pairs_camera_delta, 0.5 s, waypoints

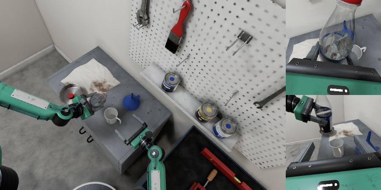R -84 148 932, -71 -59 39, 71 -59 38, 110. L -235 29 952, 53 -30 80, 45 89 3, 66. Camera 1090, 11 -46 -88

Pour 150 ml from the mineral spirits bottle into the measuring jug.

R: position x=+13 y=+78 z=+1 rotation rx=+0.7 ry=+3.4 rz=+11.2 | L: position x=-67 y=+20 z=+48 rotation rx=+11.1 ry=-23.0 rz=-10.4 grip=-4
